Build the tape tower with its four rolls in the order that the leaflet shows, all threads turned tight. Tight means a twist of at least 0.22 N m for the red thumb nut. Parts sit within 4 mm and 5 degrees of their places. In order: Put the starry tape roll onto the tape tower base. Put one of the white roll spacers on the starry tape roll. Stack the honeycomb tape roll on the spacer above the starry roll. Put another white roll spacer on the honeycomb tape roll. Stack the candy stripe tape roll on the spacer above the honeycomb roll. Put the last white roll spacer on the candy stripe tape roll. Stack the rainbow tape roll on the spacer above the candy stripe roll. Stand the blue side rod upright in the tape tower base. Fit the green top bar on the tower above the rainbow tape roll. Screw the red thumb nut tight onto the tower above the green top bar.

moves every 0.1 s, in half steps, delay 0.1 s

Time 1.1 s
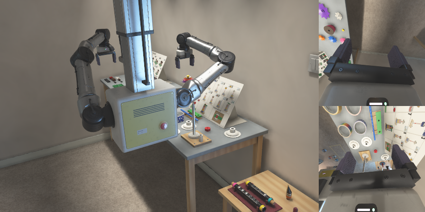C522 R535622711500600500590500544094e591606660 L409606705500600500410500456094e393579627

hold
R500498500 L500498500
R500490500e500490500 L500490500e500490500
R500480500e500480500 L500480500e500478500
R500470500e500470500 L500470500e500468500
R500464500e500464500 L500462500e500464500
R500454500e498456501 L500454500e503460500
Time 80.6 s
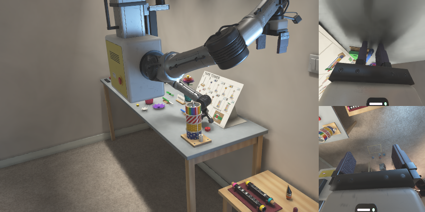C522 R602562518500600500542500409094e549546464 L550708682481589541410500457024e499629704

hold
hold
hold
hold
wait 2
L502470499e503482513
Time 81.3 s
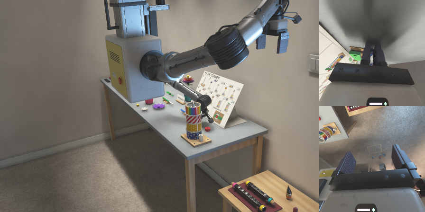C522 R602562518500600500542500409094e549546464 L550708682481589541410500457011e499629704

L502440496497504500500e500468526
L508428484489514496500e495466529
L510432467482522494500e494468528
L512442457479526493500
L514448456477528493500
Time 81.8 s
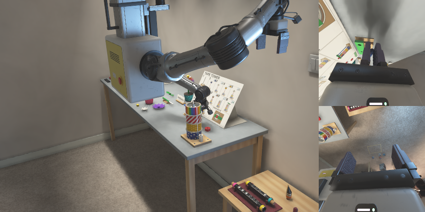C522 R602562518500600500542500409094e549546464 L552691675490594533404500471011e498621711

L514450456475530494500
L511452456476530496500
L512452454475528497500
L512452454474528500500
L511450456476530501500e509478505
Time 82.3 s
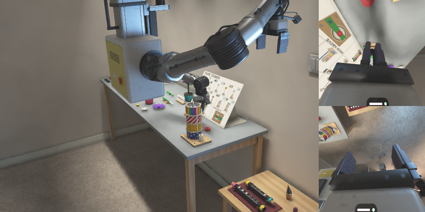C522 R602562518500600500542500409094e549546464 L555677663500599511400500498011e497617714

L510452454476530501500e511478504
L511450456476528501500
L508452455475528504500
L508450455477530506500
L508452455477530506500
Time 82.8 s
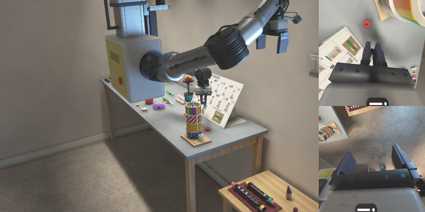C522 R602562518500600500542500409094e549546464 L558664651497599488404500527011e501612714

L505454458476530509500
L501458459477530510500
L498462458477528510500
L496466460479528512500
L493470462480530513500
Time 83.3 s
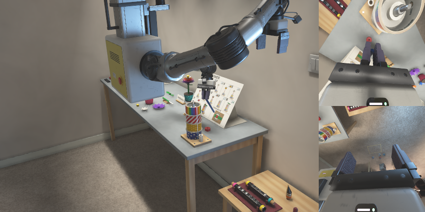C522 R602562518500600500542500409094e549546464 L558653639482594470415500552011e507611710

L491474463480530513500
L487478464481528515500
L484480464481528518500
L486480466482530519500
L484480467484530518500
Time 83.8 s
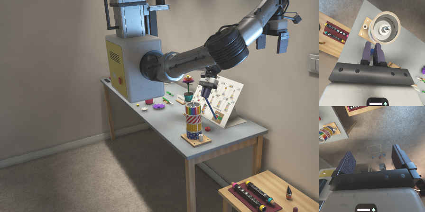C522 R602562518500600500542500409094e549546464 L554646630458583462433500574011e513612702

L484480467486528518500
L485480468486528521500
L485480468486530521500e533490464
L485480468488530520500e538472467
L484480470491530520500e541458468
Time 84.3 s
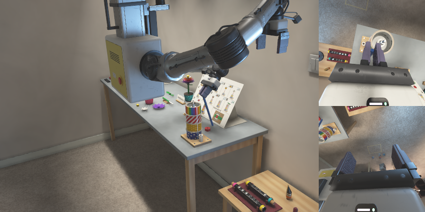C522 R602562518500600500542500409094e549546464 L550641621434568467456501590011e522610693

L485480471490530523500e541458462
L486478470491528525500e541456458
L488480472495528522500e537464453
L489486476495524519500e530482454
L489498480498520517500e522488460
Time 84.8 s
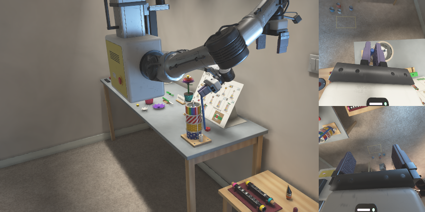C522 R602562518500600500542500409094e549546464 L546636613415550483481501598011e532601681

L493518488500512510500e515490473
L496532495500506503500e506502485
L500524500
L500508500500500500500
hold
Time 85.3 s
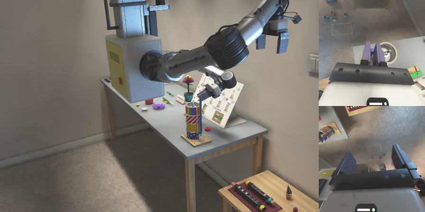C522 R602562518500600500542500409094e549546464 L545640611412545488487500599011e534601677

hold
L498508501
L498514501
L500514500
L500512500
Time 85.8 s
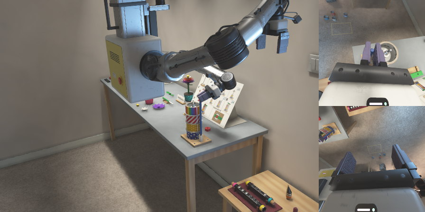C522 R602562518500600500542500409094e549546464 L545642611412545488487500599011e534602677

L500512500
L500512500
hold
L500502500
hold
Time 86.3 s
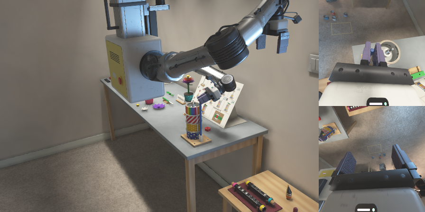C522 R602562518500600500542500409094e549546464 L545645612412545488487500599011e533604676

hold
L500516500
L500530500
L499530498
L499522498
L500518500
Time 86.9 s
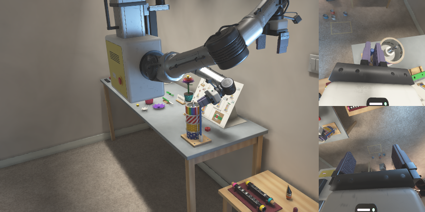C522 R602562518500600500542500409094e549546464 L545651611412546488487500599011e533607675

L500514500
L500508500
L500502500500500500513
L498502501
hold
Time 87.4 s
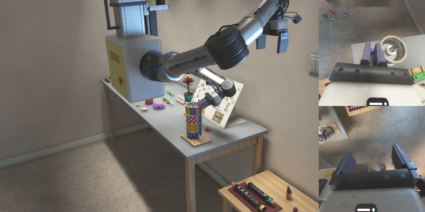C522 R602562518500600500542500409094e549546464 L545652611412545488487500599011e533608674

hold
hold
hold
hold
hold
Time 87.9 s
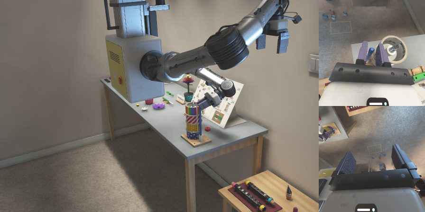C522 R602562518500600500542500409094e549546464 L545652611412545488487500599024e533608675

hold
hold
hold
hold
hold
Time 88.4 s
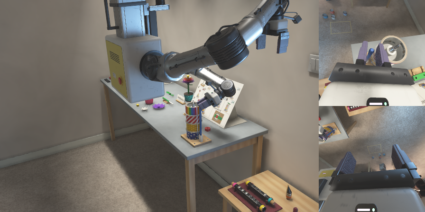C522 R602562518500600500542500409094e549546464 L545652611412545488487500599024e533608675

hold
hold
hold
hold
hold
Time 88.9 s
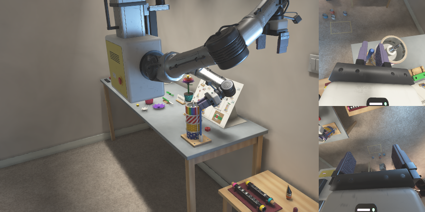C522 R602562518500600500542500409094e549546464 L545652611412545488487500599024e533608675

L517478505
L533458512499502498522e512462499
L535466538500510490500e517444505
L526490569502520480500e514432517
L514514586503526478500e507426525
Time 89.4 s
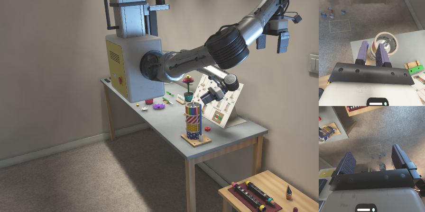C522 R602562518500600500542500409094e549546464 L551647620415552495494500600034e535597676

L510530589500528477500e500438528
L507536589499528476500e488464540
L504534589497528474500e480482549
L505534587496528475500e477486549
L508534588494528477500
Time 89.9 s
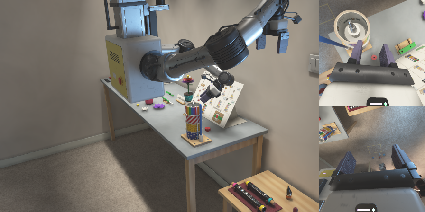C522 R602562518500600500542500409094e549546464 L553655644430570514521501598046e532587688

L507536586494528477500
L505534583494528477500
L504534579491528476500
L503534574490528477500
L502534570488528479500
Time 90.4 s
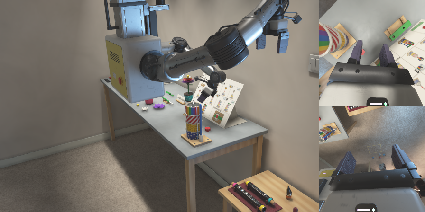C522 R602562518500600500542500409094e549546464 L554665667453585524546500589046e522586702

L501534566488528479500
L500532561487528480500
L497532558485528481500
L498534555485528481500
L497534554484528482500
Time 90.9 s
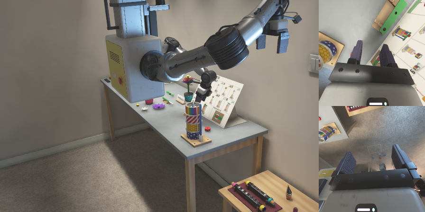C522 R602562518500600500542500409094e549546464 L554673682474594523566501575046e512587712

L495532552482528484500
L495532552481526482500
L495532552482526484500
L494534551482528486500
L494546548480526488500
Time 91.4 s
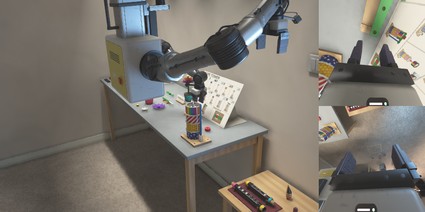C522 R602562518500600500542500409094e549546464 L553683698494599508585500553046e495592724

L495558545484520490500e472528510
L494564531491512495500e489530499
L495556517495506497500e499530493
L498534507
hold
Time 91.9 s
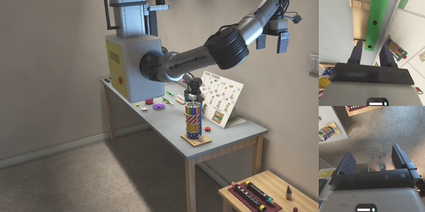C522 R602562518500600500542500409094e549546464 L552698705500600500590500543046e491599724

hold
L500500500
L498504501
L495522504
L493540508
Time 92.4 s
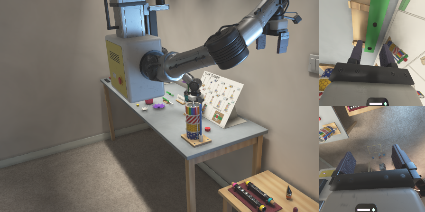C522 R602562518500600500542500409094e549546464 L551700705500600500590500543046e491601724

L493544508
L495538509
L498522507
hold
hold
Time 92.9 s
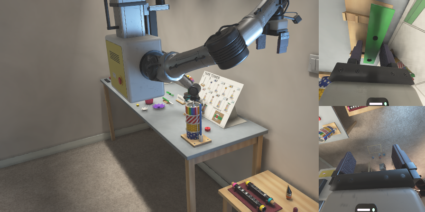C522 R602562518500600500542500409094e549546464 L550707707500600500590500543046e492606722

L500500500500502500479
hold
hold
hold
hold
hold
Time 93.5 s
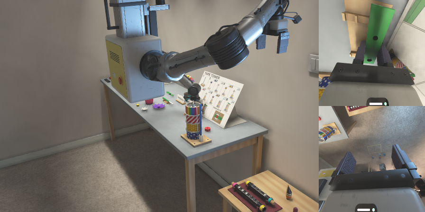C522 R602562518500600500542500409094e549546464 L550707707500600500590500543031e492606722

hold
L502500499500500500493
L502500499500500500504
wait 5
L498472497
L500440490
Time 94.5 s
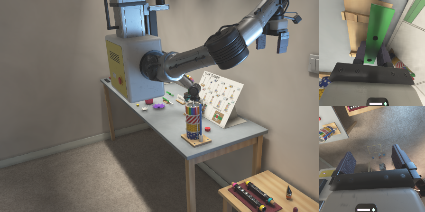C522 R602562518500600500542500409094e549546464 L550707707500600500590500543031e492606722

L504422469e494452518
L504418443e504448512
L504422425
L504426418
L504428415
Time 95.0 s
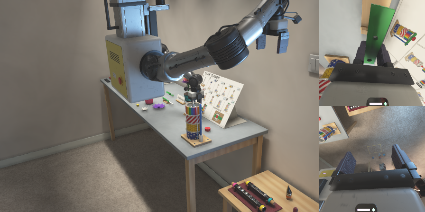C522 R602562518500600500542500409094e549546464 L551684691500600500590500543031e492592725

L505428417
L507428415e533464487
L504430415
L505430417
L504428415
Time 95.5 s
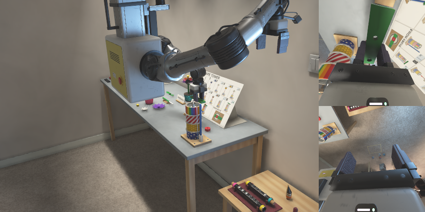C522 R602562518500600500542500409094e549546464 L552664668500600500590500543031e501584721

L506430414
L506432414e553464463
L506444411
L505458409
L505476409498498501500
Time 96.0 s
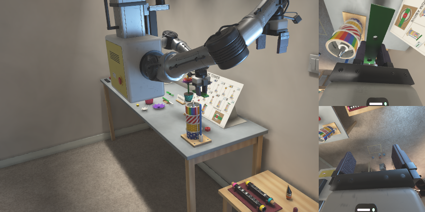C522 R602562518500600500542500409094e549546464 L554648644500600500590500543031e515576711

L505490412
L505498422500500500500
L503502433
L503502462e522500470
L501500489e508496488
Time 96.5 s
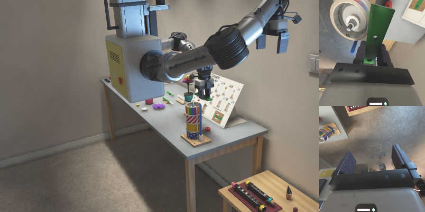C522 R602562518500600500542500409094e549546464 L555647625500600500590500543031e526577698

hold
hold
L477504490500498500500
L453506479
L443506476500498500500
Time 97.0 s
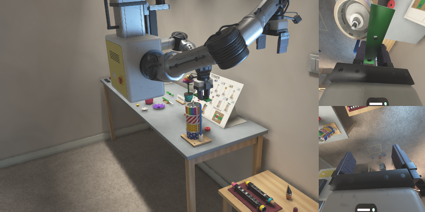C522 R602562518500600500542500409094e549546464 L550647623500600500590500544031e526578698

L450506478
L470504488500498500500
L489502496
L500506500
L500512500
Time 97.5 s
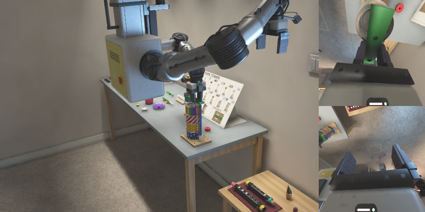C522 R602562518500600500542500409094e549546464 L543649620500600500589500545031e527579697

L500516500
L500514500
L502508499
hold
L500500500
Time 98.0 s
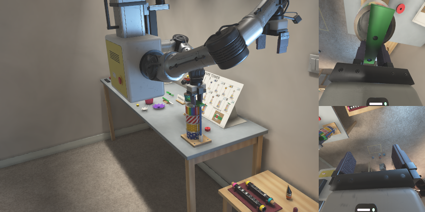C522 R602562518500600500542500409094e549546464 L543652620500600500589500545031e527581696

hold
hold
L500506500
L502514499500502500500
L500518497e503504498
L500516497500504500515
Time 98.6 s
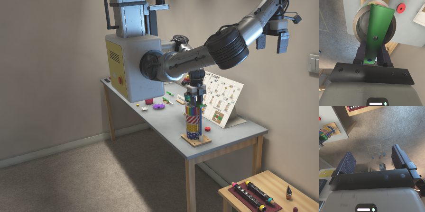C522 R602562518500600500542500409094e549546464 L543654620500600500590500545031e527582696

L500508500
hold
hold
hold
hold
